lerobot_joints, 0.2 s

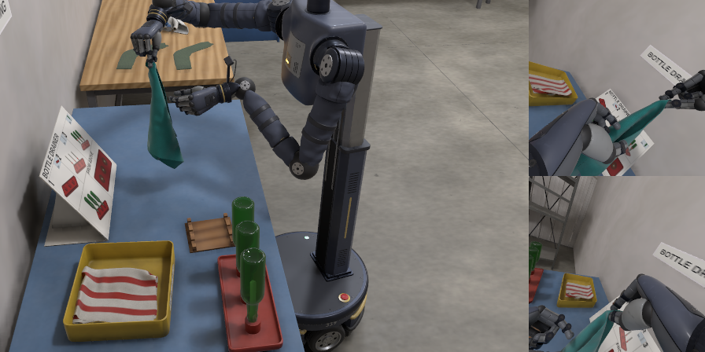R joints 77 44 -56 104 84 -56 15, 569 -67 474, 12 40 -91, 68 63 38, 0, tips 14 37 126, 17 51 126, 7 45 63, -10 43 56, -22 41 51. L joints 15 3 -52 123 135 71 -52, 507 -44 365, 73 -66 -17, -67 -75 0, 11, tips 15 -29 124, 15 -65 125, 6 -44 74, -10 -40 66, -22 -39 60. Torso joints 820. Base. Camera 781 1496 1163, -29 -76 -58, -94 34 2
{"right_j1.pos": 76.6, "right_j2.pos": 44.4, "right_j3.pos": -56.1, "right_j4.pos": 104.4, "right_j5.pos": 84.1, "right_j6.pos": -55.7, "right_j7.pos": 15.2, "right_grip.pos": 0, "right_thumb_x.pos": 13.6, "right_thumb_y.pos": 37.5, "right_thumb_z.pos": 125.5, "right_index_x.pos": 16.6, "right_index_y.pos": 51.1, "right_index_z.pos": 125.5, "right_middle_x.pos": 6.6, "right_middle_y.pos": 44.8, "right_middle_z.pos": 62.8, "right_ring_x.pos": -10.0, "right_ring_y.pos": 42.7, "right_ring_z.pos": 56.0, "right_little_x.pos": -21.7, "right_little_y.pos": 41.4, "right_little_z.pos": 50.9, "left_j1.pos": 14.9, "left_j2.pos": 3.2, "left_j3.pos": -51.8, "left_j4.pos": 123.2, "left_j5.pos": 135.4, "left_j6.pos": 70.6, "left_j7.pos": -51.8, "left_grip.pos": 11, "left_thumb_x.pos": 14.8, "left_thumb_y.pos": -28.6, "left_thumb_z.pos": 124.4, "left_index_x.pos": 15.3, "left_index_y.pos": -64.9, "left_index_z.pos": 125.1, "left_middle_x.pos": 6.3, "left_middle_y.pos": -43.8, "left_middle_z.pos": 74.1, "left_ring_x.pos": -10.1, "left_ring_y.pos": -40.5, "left_ring_z.pos": 66.3, "left_little_x.pos": -21.7, "left_little_y.pos": -39.4, "left_little_z.pos": 59.7, "t1.pos": 820.2, "forward.pos": 0.0, "left.pos": 0.0, "turn_left.pos": 0.0}

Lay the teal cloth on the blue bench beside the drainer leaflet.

{"right_j1.pos": 76.7, "right_j2.pos": 44.3, "right_j3.pos": -56.2, "right_j4.pos": 104.5, "right_j5.pos": 84.1, "right_j6.pos": -55.7, "right_j7.pos": 15.3, "right_grip.pos": 0, "right_thumb_x.pos": 18.2, "right_thumb_y.pos": 68.1, "right_thumb_z.pos": 112.4, "right_index_x.pos": 22.3, "right_index_y.pos": 24.4, "right_index_z.pos": 112.4, "right_middle_x.pos": 6.6, "right_middle_y.pos": 44.3, "right_middle_z.pos": 63.1, "right_ring_x.pos": -10.1, "right_ring_y.pos": 42.4, "right_ring_z.pos": 56.0, "right_little_x.pos": -21.3, "right_little_y.pos": 41.2, "right_little_z.pos": 51.0, "left_j1.pos": 17.2, "left_j2.pos": -0.2, "left_j3.pos": -52.0, "left_j4.pos": 119.9, "left_j5.pos": 135.4, "left_j6.pos": 71.2, "left_j7.pos": -52.4, "left_grip.pos": 11, "left_thumb_x.pos": 14.7, "left_thumb_y.pos": -28.5, "left_thumb_z.pos": 124.4, "left_index_x.pos": 15.0, "left_index_y.pos": -65.5, "left_index_z.pos": 125.2, "left_middle_x.pos": 6.3, "left_middle_y.pos": -43.6, "left_middle_z.pos": 74.0, "left_ring_x.pos": -10.2, "left_ring_y.pos": -40.5, "left_ring_z.pos": 66.4, "left_little_x.pos": -20.9, "left_little_y.pos": -38.9, "left_little_z.pos": 59.1, "t1.pos": 820.2, "forward.pos": 0.0, "left.pos": 0.0, "turn_left.pos": 0.0}
